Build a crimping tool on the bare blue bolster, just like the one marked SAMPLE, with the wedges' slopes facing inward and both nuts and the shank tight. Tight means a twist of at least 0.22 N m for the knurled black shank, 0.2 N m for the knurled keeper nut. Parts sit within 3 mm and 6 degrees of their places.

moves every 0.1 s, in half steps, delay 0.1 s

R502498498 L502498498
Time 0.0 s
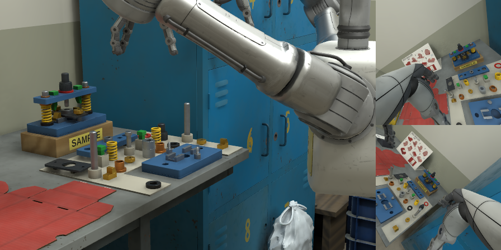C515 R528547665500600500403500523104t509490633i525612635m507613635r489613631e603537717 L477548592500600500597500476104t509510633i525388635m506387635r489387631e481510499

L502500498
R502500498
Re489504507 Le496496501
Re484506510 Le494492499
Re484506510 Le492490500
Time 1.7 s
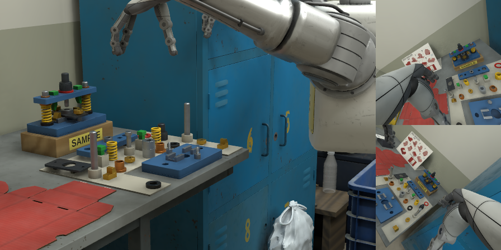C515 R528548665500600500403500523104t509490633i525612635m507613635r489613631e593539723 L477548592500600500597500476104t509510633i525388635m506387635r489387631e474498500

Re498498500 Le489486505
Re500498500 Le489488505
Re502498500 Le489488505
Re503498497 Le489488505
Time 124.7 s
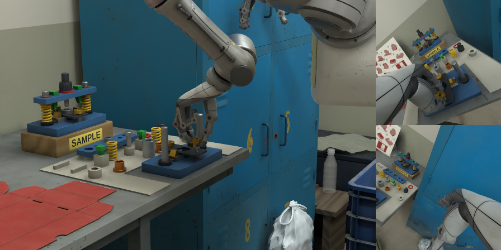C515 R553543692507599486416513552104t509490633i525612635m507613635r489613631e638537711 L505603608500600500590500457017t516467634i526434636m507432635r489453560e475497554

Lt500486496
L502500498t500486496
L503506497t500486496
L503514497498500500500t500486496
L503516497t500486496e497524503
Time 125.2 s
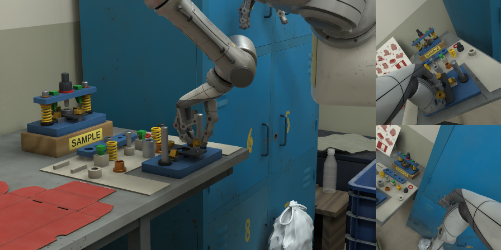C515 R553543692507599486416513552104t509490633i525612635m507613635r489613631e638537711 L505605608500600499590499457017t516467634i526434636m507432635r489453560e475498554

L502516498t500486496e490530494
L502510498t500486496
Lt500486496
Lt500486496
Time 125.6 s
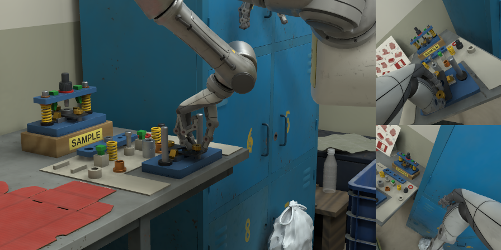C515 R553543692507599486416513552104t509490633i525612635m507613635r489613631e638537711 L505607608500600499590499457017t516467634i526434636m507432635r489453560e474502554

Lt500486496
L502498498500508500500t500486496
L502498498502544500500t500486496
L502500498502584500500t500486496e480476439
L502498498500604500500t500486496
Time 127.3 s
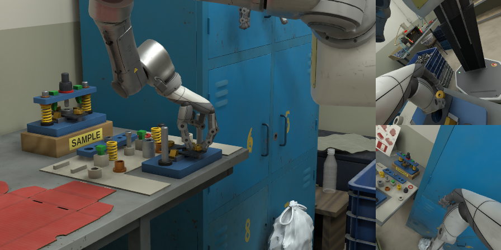C515 R553543692507599486416513552104t509490633i525612635m507613635r489613631e638537711 L505607608500600502401500484018t516467634i525434635m507432635r489453560e468506539

L502500502498608500500t500486496
L502498500498608502500t500486496
L504498499498608502500t500486496i499507498e551490593
L504500499498608502500t500486496
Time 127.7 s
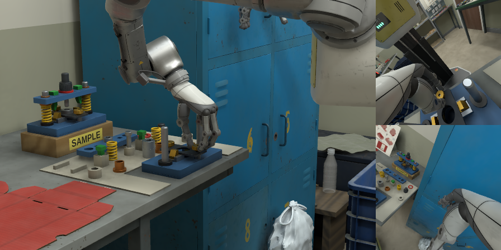C515 R553543692507599486416513552104t509490633i525612635m507613635r489613631e638537711 L504607608500600502420499560017t516467634i526434635m507432635r489453560e476508558

L504500499498608502500t500486496
L504498499498608502500t500486496e554472566
L504500499498608500500t500486496e539484547
L503500497498608500500t500486496e520500524
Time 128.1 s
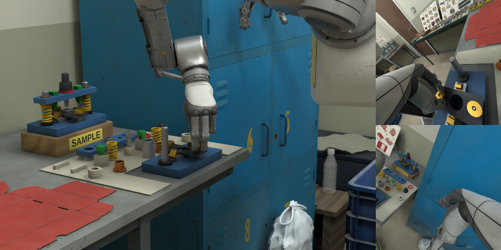C515 R553543692507599486416513552104t509490633i525612635m507613635r489613631e638537711 L505607608501600501488499599017t516467634i526434635m507433635r489453560e486502573

L503500497500610502500t500486496e511496512
L503500497500608502500t500486496e508492507
L504498499500600502500t500489497i499505498m500504498
L504498499500566502500t500496499i500502499m500501499
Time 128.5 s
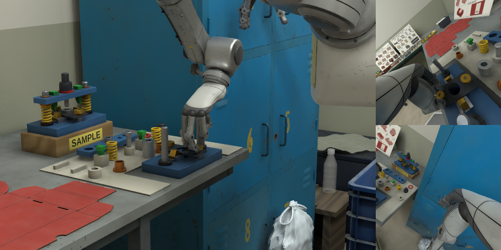C515 R553543692507599486416514552104t509490633i525612635m507613635r489613631e637537711 L505608608501600500563499577017t516467634i526435635m507433635r489453560e489501575

L503500497500530500500t500501500i500499500m500499500
L503500497500510500500
L503498497500496500500t500501500
L502498498500454500500t500501500i500499500m500499500
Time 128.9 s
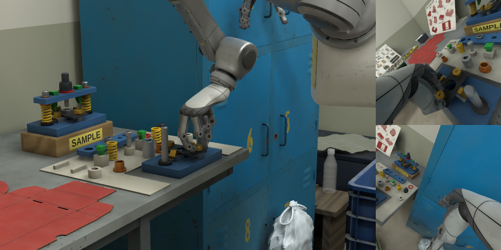C515 R553543692507599486416513552104t509490633i525612635m507613635r489613631e637537711 L505608608501600500584499554021t515469634i526433635m507431635r489453560e490497576

L502500498500414500500t500503500i500497500m500497500
L502500500500396500500t499506500i500492500m500493500r500501503
L502498498500392500500t499504500i499491500m500494500r500503507
L500498498500392500500i499495500m500497500r500503507
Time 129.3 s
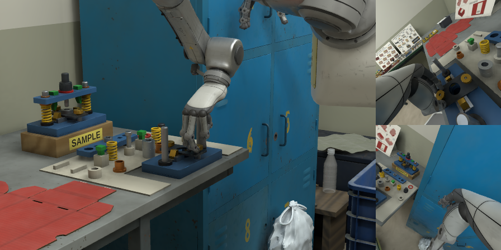C515 R553543692507599486416513552104t509490633i525612635m507613635r489613631e637537711 L505607609500600500536500593030t515473634i526427635m507426635r489454562e485507573

L500500498502392500500i500499500r500502507
L500500498502392500500i500501500
L502498498502394498500r500500503
L501498496502394498500
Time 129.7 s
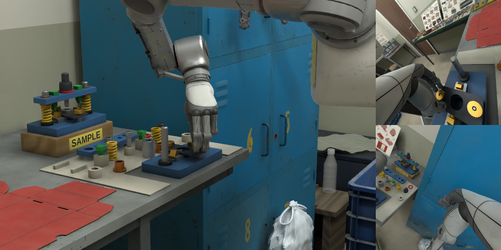C515 R553543692507599486416513552104t509490633i525612635m507613635r489613631e638537711 L505608609500600501467499594034t514474634i526424635m507425635r489457570e479514565

L499498496502392500500
L500498498502392500500e462516412
L500498498503392497500
L501498496503390497500
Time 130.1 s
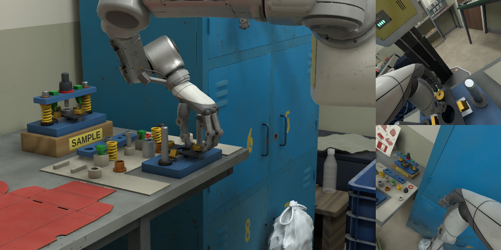C515 R553543692507599486416513552104t509490633i525612635m507613635r489613631e638537711 L505607609499600500405499532033t514474634i526425635m507425635r489456571e469519544

L501498496504392499500
L502498498504392499500
L502498498504392499500e491462432
L503498497504390499500
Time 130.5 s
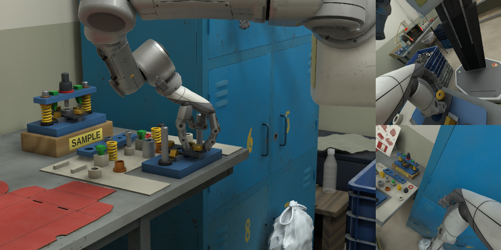C515 R553543692507599486416513552104t509490633i525612635m507613635r489613631e638538711 L504608609498600500407499463033t514474634i526425635m507425635r489456571e465517529

L503496497504392499500
L506494499503394497500
L506494499503392497500
L504494499502392500500e551414611
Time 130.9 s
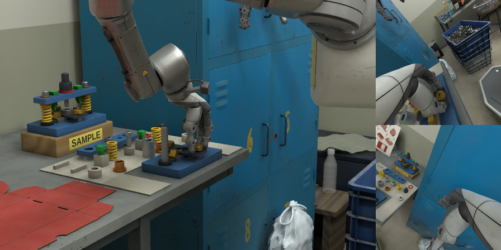C515 R553543692507599486416514553104t509490633i525612635m507613635r489613631e638538711 L505608609501600500473500404033t514474634i526425635m507425635r489456571e471491537

L498496498501392504500e529474575
L496500493499390504500e505528542
L497502488499392504500e498556535
L500502490499392504500e493580534
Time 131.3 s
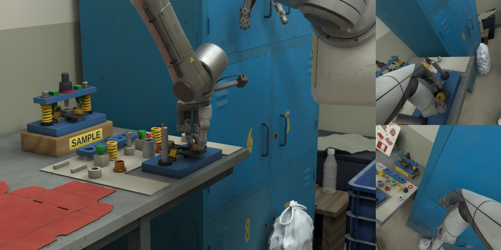C515 R553543692507599486416514552104t509490633i525612635m507613635r489613631e638537711 L505607610502600501543500410034t514475634i526425635m507425635r489456571e474490546

L505500495499400504500e502574545
L507498494497438505500
L505496497497478505500
hold
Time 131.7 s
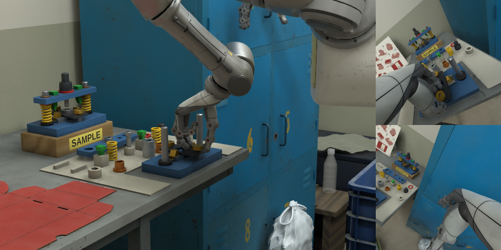C515 R553543692507599486416513552104t509490633i525612635m507613635r489613631e638537711 L505608608501600500590499456034t514474634i526425635m507425635r489456571e474503552

L501498496
hold
hold
Lt501496500i500503500m500503500
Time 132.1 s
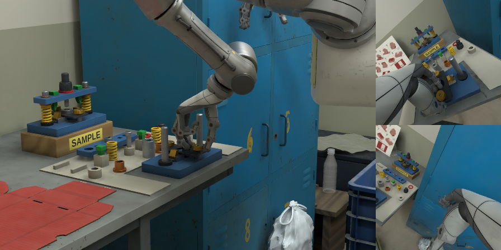C515 R553543692507599486416513552104t509490633i525612635m507613635r489613631e638537711 L505607608500600500590500457034t514474634i526425635m507425635r489456571e474503554

Lt501494500i500505500m500505500
Li500505500
Lt501495500i500505500m500505500
Lt501496500i500505500m500505500
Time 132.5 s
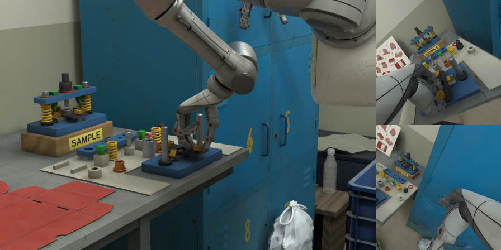C515 R553543692507599486416513552104t509490633i525612635m507613635r489613631e638537711 L505607608500600500590500457024t515469634i526429635m507429635r489456571e474503554

Lt500500499i500505500m500505500
Lt500498500i500501500m499500500
Lt501492498i499502499m499502499r500500499
Lt501486497i499505498m500504498r500500497
Lt502484495i499507497m500506497
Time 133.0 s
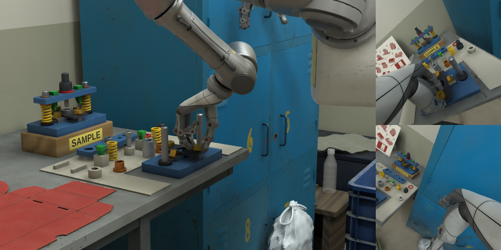C515 R553543692507599486416513552104t509490633i525612635m507613635r489613631e638537711 L505607608500600500590500457020t515468635i526432636m506432635r489456571e474502554

L500500500502524500500t501485496i499507498r500500497
L500498500502566500500t501485496i499508498m499506498r500500497
L500498500500596500500t501485495i499507498r500500497e478472429
L500498500500608500500t501485495r500500497e481468422
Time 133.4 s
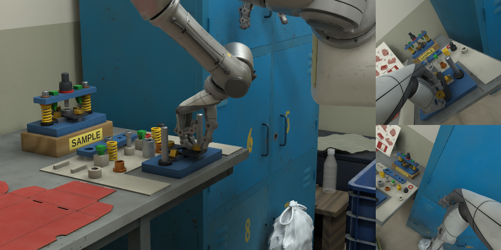C515 R553543692507599486416513552104t509490633i525612635m507613635r489613631e638537711 L505607608500600500579500438017t516467634i525433635m506434634r489456567e472501548

L502498500502610498500t501485495r500499497e482476420
L502498500502610498500t501484496r500499497
L502498500502610498500t501484496m501503499r500499497
L502498498502608498500t501484496r500499498
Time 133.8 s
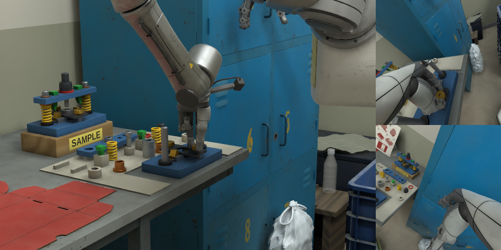C515 R553543692507599486416513552104t509490633i525612635m507613635r489613631e638538711 L505608609499600500500500400017t516468634i525434635m506435634r489455562e468497531

L502498498500608498500t501483496i499505499
L502498498500608498500t501483495r500498499
L502498500500610498500t501484495i499506498m500504498
L502500500500608498500t501484495i499507498e503546549
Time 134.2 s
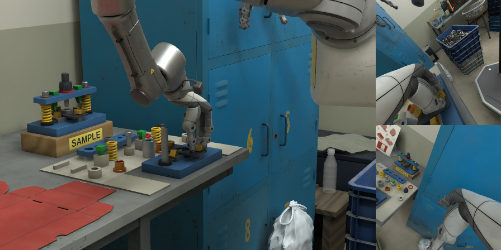C515 R553543692507599486416513552104t509490633i525612635m507613635r489613631e638538711 L505608608499600500435499424017t516467635i525433635m507434635r489454561e467501529

L502500500500608498500t501485496
L502498500498608498500t501485495
L504498499498608500500t501485496m499505498
L504500499498608500500t501485496e539504604
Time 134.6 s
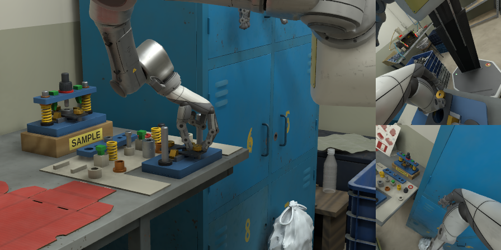C515 R553543692507599486416513553104t509490633i525612635m507613635r489613631e638538711 L504608609500600501400500504017t516466634i525432635m507433635r489453560e470508547

L504500499498608500500t501486496
L504498499498610500500t500486496
L503498497498608502500t500486496
L503500497498608502500t500486496
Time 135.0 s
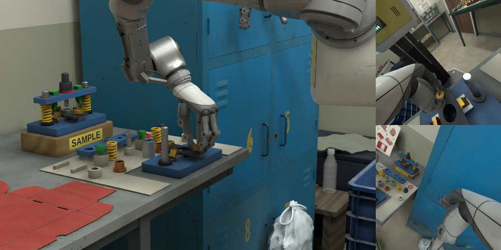C515 R553543692507599486416513552104t509490633i525612635m507613635r489613631e638537711 L505608609501600501434500575017t516466634i525432635m506434635r489453560e480507565

L503500497498608502500t500486496e554472570
L503498497498610500500t500486496e547474555
L503498495498610500500t500486496e523498528
L503500495498608502500t500485496e506506509
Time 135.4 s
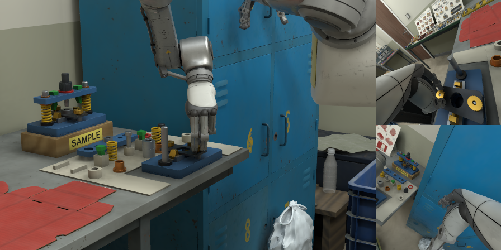C515 R553543692507599486416513552104t509490633i525612635m507613635r489613631e638537711 L505608609501600500498500600017t516466634i525432635m506434635r489453560e487502574

L502500498500608502500t500485496e506498507
L502500498500608502500t500485496
L502498498500586502500t500492498i500504499m500502499
L502498498498546502500t500500499i500499500m500500501
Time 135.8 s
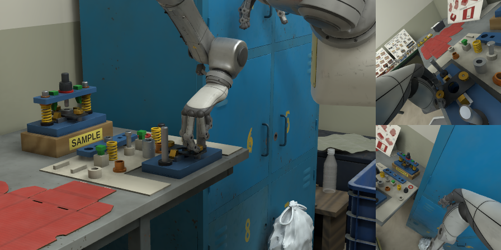C515 R553543692507599486416513552104t509490633i525612635m507613635r489613631e638537711 L505608608500600500571499570017t516467634i525433635m506434635r489453560e489500576

L502500498498516500500t500501500m500499500
L502500498500504500500
L502498498502476500500t500501500i500499500m500499499
L502498498500432500500m500498500
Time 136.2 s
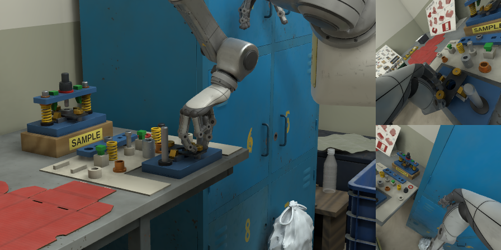C515 R553543692507599486416514552104t509490633i525612635m507613635r489613631e638537711 L505608608500600500583500555021t515469634i525431636m506433635r489453560e490499576

L502500500500402500500t499505500i500495500m500495500
L500500500500392500500t499506500i500494500m500494501r500502505
L500498498500392500500t499504500
L502498498500392500500i500498500m501497501r500501506
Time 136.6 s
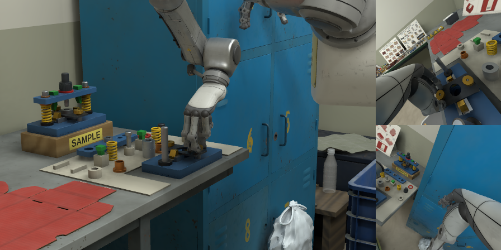C515 R553543692507599486416513552104t509490633i525612635m507613635r489613631e638537711 L505608609500600500537500593029t515473634i526427636m506428635r489454561e486506574

L502500498502392500500m501498500r500501506
L500500498502392500500
L500500498502390498500r500501504
L502498498502390498500r500501502
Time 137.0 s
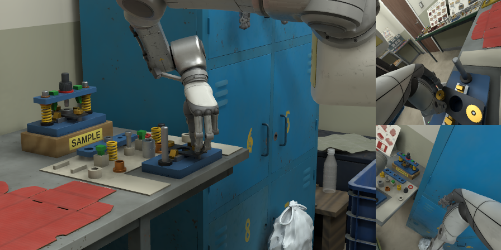C515 R553543692507599486416513552104t509490633i525612635m507613635r489613631e638537711 L505608609499600500458500591034t514474634i526425636m507425635r489456569e479516564

L502498498502392498500e461520415
L502498498502392500500
L501498496502390500500
L499498496502390498500
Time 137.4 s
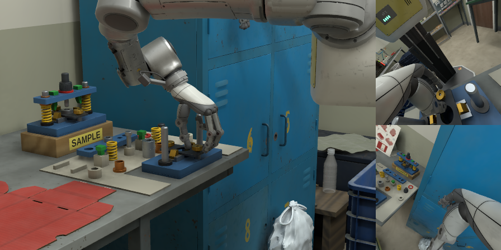C515 R553543692507599486416513552104t509490633i525612635m507613635r489613631e638538711 L505608609499600499403499522034t514474634i526425636m507425635r489457571e468520541

L499498496502392498500
L502498498504392499500
L503498497504390499500
L503496497504390499500
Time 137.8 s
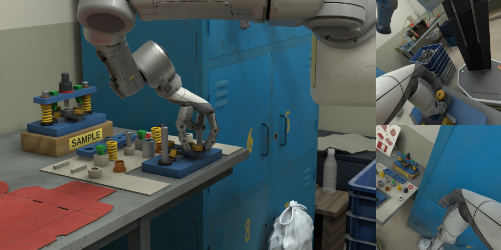C515 R553543692507599486416513552104t509490633i525612635m507613635r489613631e638538711 L504608609499600499411499453034t514474634i526425636m507425635r489457571e465517528

L504496499502392500500
L506496501502392500500e542364597
L504496501504392499500
L497496497502390502500e546440596
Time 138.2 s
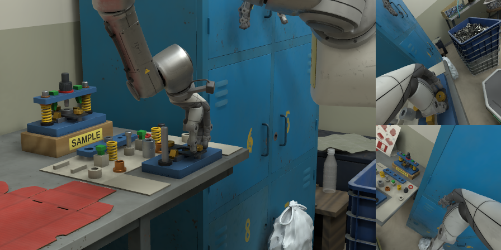C515 R553543692507599486416514553104t509490633i525612635m507613635r489613631e638538711 L506608609502600499473500404034t514474634i526424636m507425635r489457571e469494534

L497496495501390504500e519498557
L495500489499392504500t500498500e499550531
L497504488497392505500e490578527
L502502491497392505500t500499500e494588536
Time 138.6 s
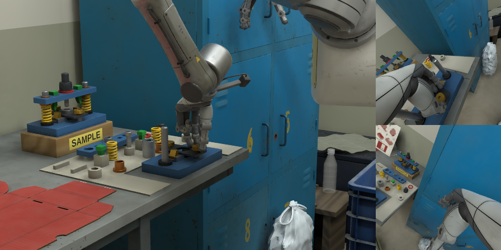C515 R553543692507599486416513552104t509490633i525612635m507613635r489613631e638537711 L505607610502600501551500414034t514474634i526424636m507425635r489457571e474491547

L507500492497416505500e499578533
L507500494497458505500e500548518
Le502518510
L502498498500500502500
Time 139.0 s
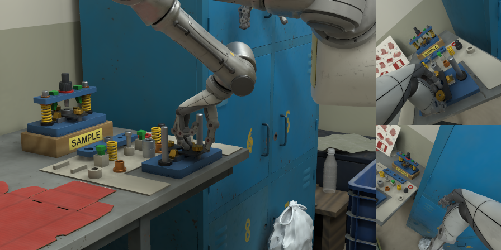C515 R553543692507599486416513552104t509490633i525612635m507613635r489613631e638537711 L505608608501600500590499457033t515473635i526424636m507425635r489457571e472507551

L502498498
hold
Lt501496500i500504500m500503500
Lt501494500i500506500m500505500
